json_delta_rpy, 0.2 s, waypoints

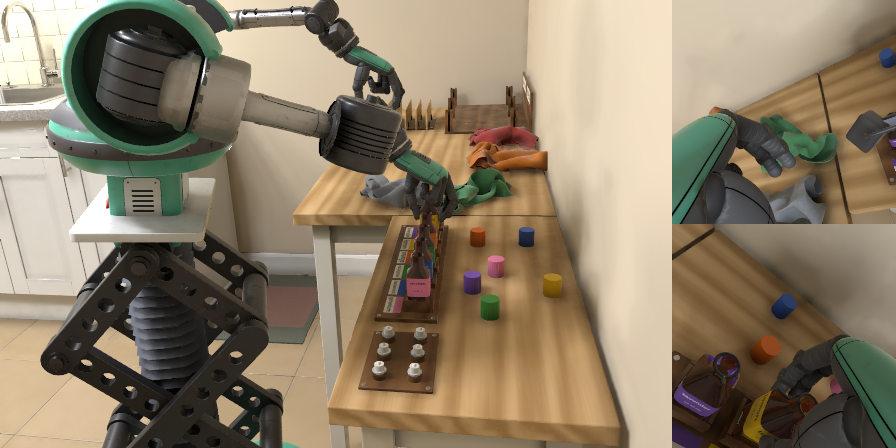R 471 142 74, -1 1 -100, 95 -30 -1, 30, tips 15 25 124, 23 69 125, 6 69 125, -10 43 56, -22 42 51. L 406 330 251, -1 -1 -100, -100 0 1, 43, tips 15 -18 125, 24 -76 126, 7 -76 125, -10 -40 66, -21 -39 60. Camera 199 -1050 524, 7 93 -35, 99 -10 -7

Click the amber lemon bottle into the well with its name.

{"right": {"position": {"x": 0.7, "y": -0.1, "z": -24.4}, "rotation": {"roll": 0.0, "pitch": -0.1, "yaw": 0.0}, "grip": 0.16, "thumb": {"thumb_x": 3.9, "thumb_y": 33.9, "thumb_z": -13.0}, "index": {"index_x": -1.6, "index_y": -17.7, "index_z": -5.1}, "middle": {"middle_x": -0.1, "middle_y": -16.4, "middle_z": -6.1}, "ring": {"ring_x": -0.3, "ring_y": -0.6, "ring_z": 0.2}, "little": {"little_x": 0.7, "little_y": -0.8, "little_z": 0.5}}, "left": {"position": {"x": 0.3, "y": -0.8, "z": 0.4}, "thumb": {"thumb_x": -0.1, "thumb_y": -0.2, "thumb_z": 0.0}, "index": {"index_x": 0.0, "index_y": -0.6, "index_z": 0.0}, "middle": {"middle_x": 0.0, "middle_y": -0.6, "middle_z": 0.0}, "little": {"little_x": -0.2, "little_y": -0.4, "little_z": -0.4}}}
